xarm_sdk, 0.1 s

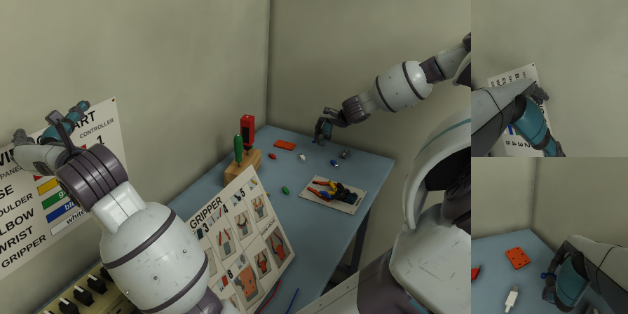R 573 -729 47, 30 15 -94, 55 -83 4, 1, tips 24 41 133, 27 69 136, 8 56 79. L 781 247 497, 64 -77 9, -72 -55 43, 119, tips 21 14 152, 30 -130 154, 6 -130 154. Base. Camera 83 677 868, 45 -72 -52, -85 -53 0
right.set_servo_cartesian([573.4, -728.5, 47.2, 177.6, -19.4, 34.3])
right.set_gripper_position(10)
right.move_thumb(24.5, 40.5, 133.2)
right.move_index(27.4, 68.6, 135.8)
right.move_middle(8.5, 56.1, 78.5)
left.set_servo_cartesian([781.0, 246.9, 496.6, 78.1, -64.1, 50.4])
left.set_gripper_position(850)
left.move_thumb(21.4, 13.5, 151.9)
left.move_index(29.9, -129.6, 153.6)
left.move_middle(5.8, -130.1, 154.5)
base.move(0.0, 0.0, 0.0)

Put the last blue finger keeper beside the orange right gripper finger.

right.set_servo_cartesian([538.5, -683.9, 59.2, 178.1, -19.3, 26.7])
right.set_gripper_position(3)
right.move_thumb(24.3, 46.0, 131.1)
right.move_index(28.2, 63.4, 133.3)
right.move_middle(8.5, 56.1, 78.4)
left.set_servo_cartesian([781.0, 247.2, 496.2, 78.2, -64.1, 50.4])
left.move_thumb(21.3, 13.5, 151.9)
base.move(-0.1, 0.0, 0.0)
